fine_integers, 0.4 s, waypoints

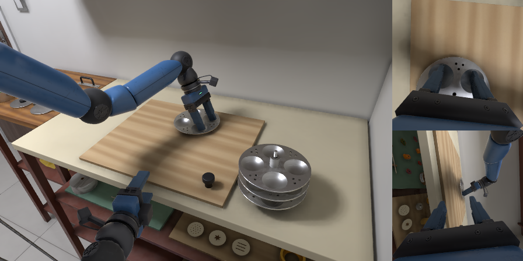R 373 93 63, 53 83 -17, 9 15 98, 56. L 656 326 32, 20 -34 -92, -86 -51 0, 62. Base. Camera 330 -400 550, 30 76 -57, 91 -41 -7
37254,9313,6282,6021,20791,17438,5586,65646,32567,3164,25150,-14243,5246,6232,0,0,0

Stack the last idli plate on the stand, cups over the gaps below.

37149,9356,6279,6020,20789,17441,5586,65535,32486,3028,25128,-14253,5273,6241,-9,-6,1
